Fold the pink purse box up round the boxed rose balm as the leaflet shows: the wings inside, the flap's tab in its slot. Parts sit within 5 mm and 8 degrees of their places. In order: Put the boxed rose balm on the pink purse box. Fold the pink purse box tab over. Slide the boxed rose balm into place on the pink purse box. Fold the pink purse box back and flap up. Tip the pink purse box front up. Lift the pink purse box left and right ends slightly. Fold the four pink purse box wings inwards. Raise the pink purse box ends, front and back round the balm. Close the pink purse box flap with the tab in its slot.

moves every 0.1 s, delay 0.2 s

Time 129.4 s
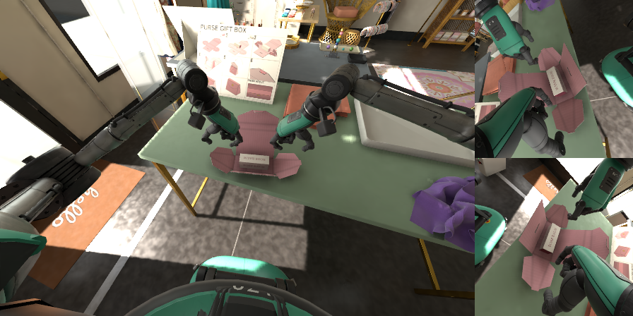C553 R540596328529596496410528533040t516510616i515586619m506544574r490540566l478539560e608546269 L484597333472596503405472487040t515490616i515414619m506456575r490460566l479461559e411568287

R512490497503510516500t502487500i500511499 L488490500499491484500t503514500i501489499
R511491498502510516500t501493499i500506499 L489492500499491484500t502508499i501493499
R509493498502509516500t500496499 L491494500498490483500t500503499
R507496498503509516500i500501500 L493496500498490483500
R505498498503510515500 L495498500498490485500
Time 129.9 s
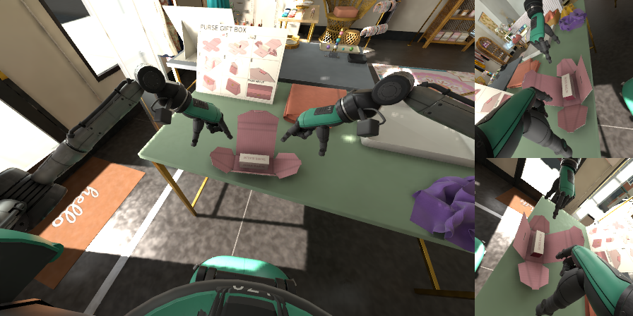C553 R545590327498600499413499550069t515490623i515605624m506544574r490540566l478539560e619547254 L479591333502600499404502471071t516511623i515396624m506456575r490460566l479461559e399569276

R503499499500514510500 L498500500498487491500
R501501500497517504500 L500501500497483498500
R499502500496518501500 L500502500496482500500
R499502500496518500500 L501503500495481500500
R499503500496518500500e501495499 L501504500496481501500
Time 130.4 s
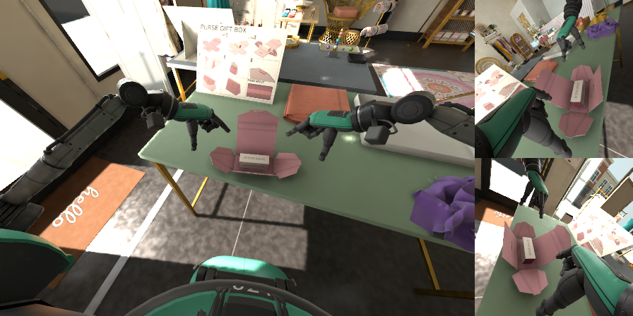C553 R546590327481598502430485570071t515488623i515605624m506544574r490540566l478539560e624547243 L478590334520598499416516447072t515512623i516394624m506456575r490460566l479461559e392571266

R498505500496519501500 L502505500496481501500
R498506500496519501500 L502505499496482501500
R498507500496519501500 L502506499496482501500
R497507500496518500500 L502508500496481500500
R497508500495518500500 L503509500496481500500
